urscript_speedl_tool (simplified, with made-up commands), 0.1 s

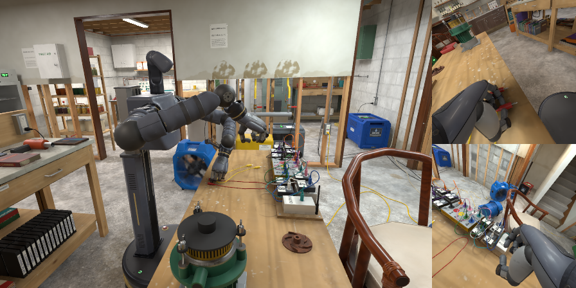R 128 260 831, 0 96 27, 100 0 1, 7, tips 17 31 106, 18 63 108, 7 43 74, -10 40 66, -22 39 60. L -34 537 1094, -27 96 5, 17 -1 99, 0, tips 18 -35 105, 20 -56 107, 7 -44 66, -9 -40 59, -21 -40 53. Base. Camera 532, -1 30 96, 100 3 0

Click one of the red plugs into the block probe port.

right: speedl(in_tool([0.000, 0.000, 0.000, 0.00, 0.00, 0.00]), a=5)
right: rq_move(234)
right: set_thumb([0.000, 0.000, 0.000])
right: set_index([0.000, 0.000, 0.000])
right: set_middle([0.000, 0.000, 0.000])
right: set_ring([0.000, 0.000, 0.000])
right: set_little([0.000, 0.000, 0.000])
left: speedl(in_tool([0.031, 0.003, -0.128, 0.04, -0.02, -0.03]), a=5)
left: rq_move(255)
left: set_thumb([0.005, 0.014, 0.009])
left: set_index([0.000, -0.009, 0.010])
left: set_middle([0.000, 0.000, -0.010])
left: set_ring([0.000, -0.005, -0.010])
left: set_little([0.000, 0.000, 0.000])
set_base([0.000, 0.000, 0.00])
